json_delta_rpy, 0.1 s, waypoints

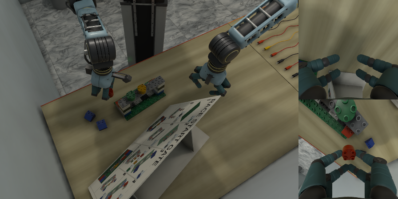R 394 -115 114, -2 -14 -99, 99 -16 1, 25, tips 19 -19 130, 19 22 131, -19 5 125, -19 -5 125. L 348 260 81, 0 0 -100, 53 85 0, 33, tips 19 25 109, 19 -24 109, -19 -25 109, -19 24 109. Base. Camera 795 61 792, -48 -2 -88, -4 100 0

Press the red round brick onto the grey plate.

{"right": {"position": {"x": -12.0, "y": 36.5, "z": 29.3}, "rotation": {"roll": 0.3, "pitch": 1.0, "yaw": 45.4}, "grip": 0.10, "thumb": {"thumb_x": 0.0, "thumb_y": 25.7, "thumb_z": -11.9}, "index": {"index_x": 0.0, "index_y": -41.0, "index_z": -23.0}, "middle": {"middle_x": 0.0, "middle_y": -20.9, "middle_z": -13.5}, "ring": {"ring_x": 0.0, "ring_y": 20.8, "ring_z": -13.5}}, "left": {"position": {"x": 0.2, "y": -0.5, "z": 0.1}, "thumb": {"thumb_x": 0.0, "thumb_y": 0.9, "thumb_z": -0.5}, "index": {"index_x": 0.0, "index_y": -0.3, "index_z": 0.1}, "middle": {"middle_x": 0.0, "middle_y": -0.8, "middle_z": 0.2}, "ring": {"ring_x": 0.0, "ring_y": 0.6, "ring_z": -0.3}}}
